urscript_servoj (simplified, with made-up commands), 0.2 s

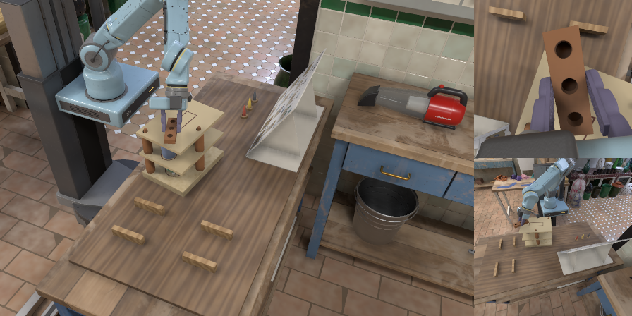R joints -15 43 -66 99 26 42 -1, 543 -316 268, 18 -49 -85, -94 -35 0, 32. Torso joints 513. Base. Camera 1020 -1167 1049, -23 70 -68, 93 35 4
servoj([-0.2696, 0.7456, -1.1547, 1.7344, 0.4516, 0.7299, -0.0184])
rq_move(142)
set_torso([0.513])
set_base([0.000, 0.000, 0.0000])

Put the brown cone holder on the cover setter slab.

servoj([-0.4165, 0.8230, -1.3093, 1.7559, 0.4081, 0.8545, 0.1519])
rq_move(163)
set_torso([0.514])
set_base([0.000, 0.000, 0.0001])
